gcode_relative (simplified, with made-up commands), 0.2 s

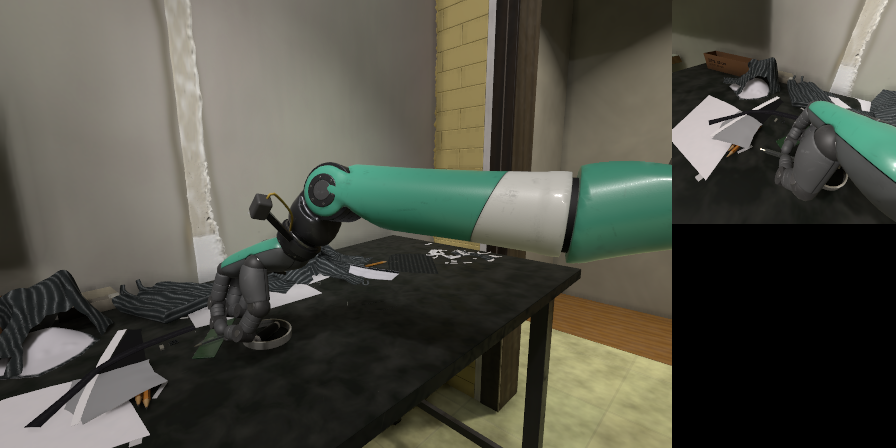R 649 273 791, -3 41 -91, 100 6 0, 0, tips 24 44 133, 28 66 135, 9 55 84. Camera 194 430 1036, 76 -62 -18, -64 -77 -4

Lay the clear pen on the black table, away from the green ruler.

G91 G1 X-38.1 Y-5.2 Z-2.0 A0.0 B-0.2 C-2.3 S0.0
M100 (thumb) 1.3 1.4 -0.1
M100 (middle) 0.1 0.0 1.3
